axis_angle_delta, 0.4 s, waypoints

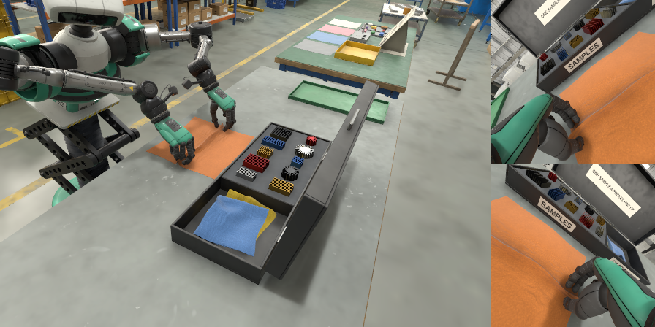R 593 -122 16, 0 1 -100, 100 0 0, 14, tips 15 31 125, 24 60 126, 6 60 125, -10 40 66, -22 39 59. L 595 118 15, 0 1 -100, -100 0 0, 21, tips 14 -26 124, 24 -64 125, 7 -61 125, -10 -41 66, -22 -39 60. Base. Camera 1073 -747 588, -31 74 -60, 89 45 8

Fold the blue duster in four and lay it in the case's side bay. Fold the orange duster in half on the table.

right position: 0.1 -0.1 -0.5; rotation: -0.42 0.05 0.91 0.6; gripper: 0.0; thumb: 0.0 0.9 -0.1; index: 0.0 -0.9 0.0; middle: 0.0 -0.8 0.0; ring: 0.0 0.0 0.0; little: 0.1 0.0 -0.1
left position: 0.1 0.1 -0.5; rotation: 0.33 0.94 0.07 0.3; gripper: 0.8; thumb: 0.1 -0.7 0.0; index: 0.0 0.6 0.0; middle: 0.0 0.8 0.0; ring: 0.0 0.0 0.0; little: 0.0 0.0 0.0
base: 0.0 0.0 0.0
